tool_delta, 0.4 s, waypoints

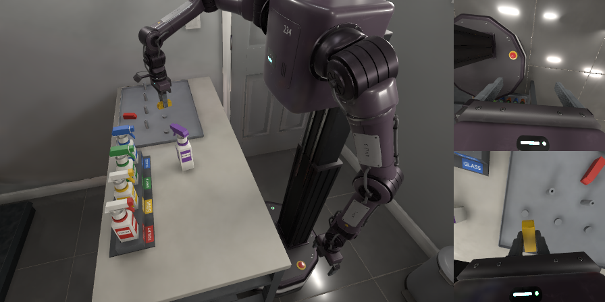R -286 620 965, 0 100 0, -56 0 83, 23. L 402 1057 445, 1 100 1, 28 0 -96, 110. Base. Camera 1625, 0 69 72, 100 0 0

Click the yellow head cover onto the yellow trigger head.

R582457438500500576477 L501500500 B500500500
